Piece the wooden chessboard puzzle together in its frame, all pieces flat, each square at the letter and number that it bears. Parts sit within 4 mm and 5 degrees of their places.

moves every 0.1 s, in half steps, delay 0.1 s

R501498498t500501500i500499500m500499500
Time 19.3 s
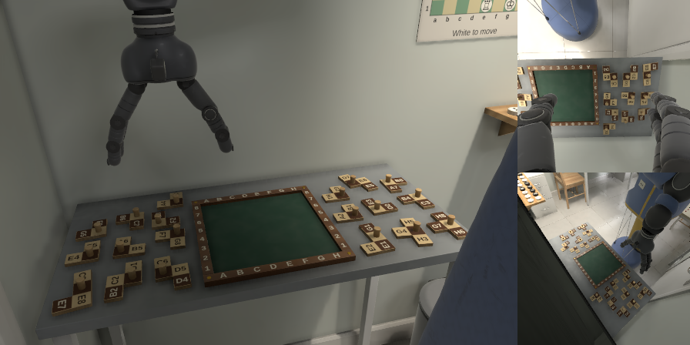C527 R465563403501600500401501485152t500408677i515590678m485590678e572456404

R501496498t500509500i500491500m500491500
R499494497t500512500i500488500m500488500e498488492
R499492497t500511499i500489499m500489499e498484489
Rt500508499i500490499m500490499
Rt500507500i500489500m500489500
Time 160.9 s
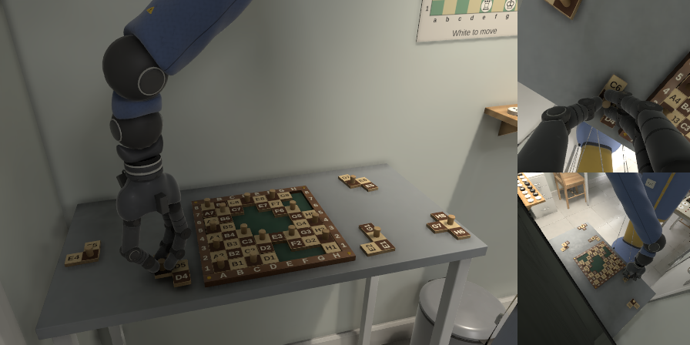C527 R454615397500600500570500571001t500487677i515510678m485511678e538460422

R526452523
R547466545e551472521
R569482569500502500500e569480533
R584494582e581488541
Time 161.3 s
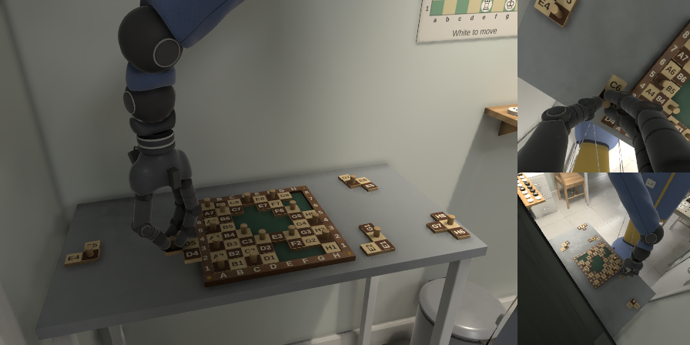C527 R463608406500600500570500571001t500487677i515510678m485511678e549453426

R591498590500502500500e586494545
R590496588e590498545
R586498583501502498500e600530559
R582504576e608564572
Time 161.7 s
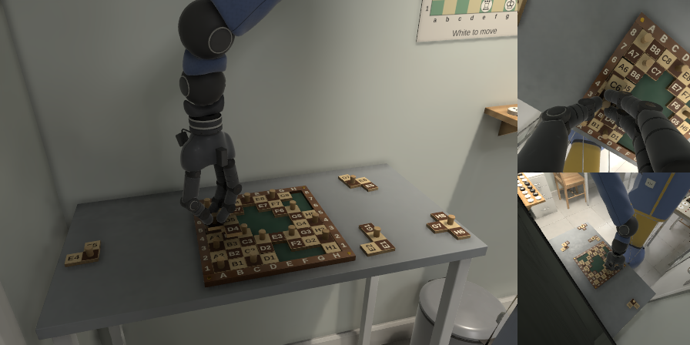C527 R482607424499600500571501570001t500487677i515510678m485511678e569454436

R561516556501502498500e585576563
R537526535e550570544
R513528513e516550523
R502520501
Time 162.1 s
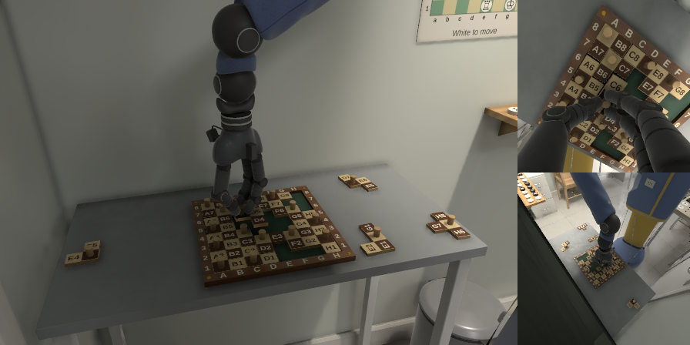C527 R491612433500600500572501570001t500487677i515510678m485511678e581464445

R498510496
hold
hold
hold
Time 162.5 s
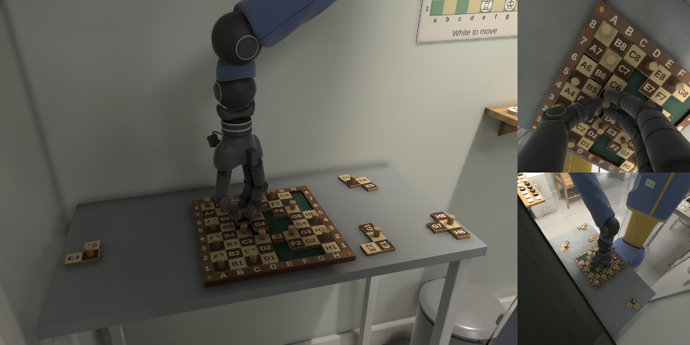C527 R491614433500600500572500570001t500487677i515510678m485511678e581468447

R499498497
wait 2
R499500497500502500500
R499504497
R499506497
